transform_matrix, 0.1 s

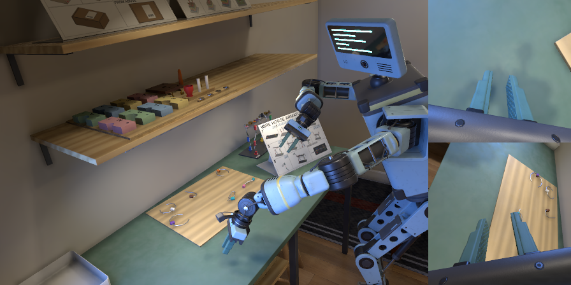R 470 99 264, 50 60 -62, 79 -3 62, 32. L 644 573 75, 47 16 -87, 34 -94 1, 21. Base. Camera 310 1459 916, 32 -86 -40, -95 -29 -12
right matrix: -0.353 0.788 0.504 0.470 0.799 -0.026 0.600 0.099 0.486 0.615 -0.621 0.264; gripper: 0.032
left matrix: 0.813 0.343 0.470 0.644 0.302 -0.939 0.164 0.573 0.498 0.009 -0.867 0.075; gripper: 0.021
base: 0.000 0.000 0.000

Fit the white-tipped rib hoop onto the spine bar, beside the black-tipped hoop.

right matrix: -0.353 0.788 0.504 0.470 0.800 -0.026 0.600 0.100 0.486 0.615 -0.621 0.264
left matrix: 0.813 0.343 0.470 0.644 0.302 -0.939 0.163 0.574 0.498 0.009 -0.867 0.074
base: 0.000 0.008 -0.015
